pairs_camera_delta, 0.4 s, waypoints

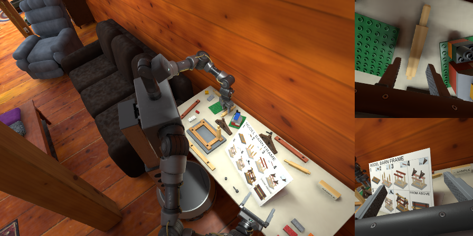R 400 407 998, 65 -63 43, 76 50 -42, 110. L 383 -65 1633, 18 61 77, 56 58 -59, 49. Base. Camera 2105, -19 -61 -77

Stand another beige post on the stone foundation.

R: position x=+0 y=+0 z=+0 | L: position x=+8 y=+22 z=+28 rotation rx=+0.0 ry=-0.1 rz=-0.2 | base forward=+0 left=+0 turn_left=+0.0
